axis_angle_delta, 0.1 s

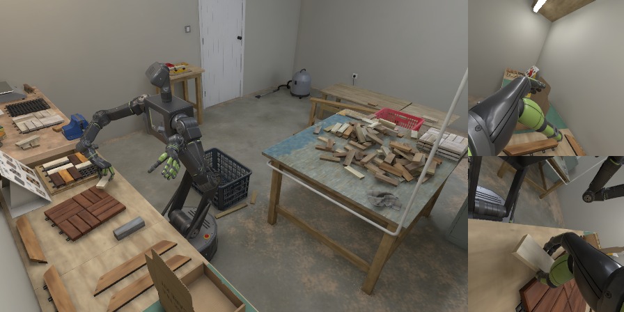R 434 -96 71, 23 21 -95, -69 72 -1, 41, tips 15 19 124, 24 75 125, 6 75 125, -10 43 56, -22 42 51. L 391 501 413, 92 20 -34, 8 -94 -34, 96, tips 15 12 123, 21 -106 124, 4 -106 125, -13 -107 122, -28 -104 102. Base. Camera 846 1437 1126, -58 -61 -54, -73 68 1

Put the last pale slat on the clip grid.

right position: 0.7 -6.1 0.4; rotation: 0.01 -0.01 -1.00 18.5; gripper: 2.6; thumb: 0.1 2.3 -0.6; index: -0.1 -1.1 -0.2; middle: 0.0 -1.1 -0.3; ring: 0.0 0.0 0.0; little: 0.0 0.0 0.0
left position: 0.0 0.0 0.0; rotation: -0.64 0.47 0.60 0.1; thumb: 0.0 0.0 0.0; index: 0.0 0.0 0.0; middle: 0.0 0.0 0.0; little: 0.0 0.0 0.0
base: 0.0 0.0 0.0
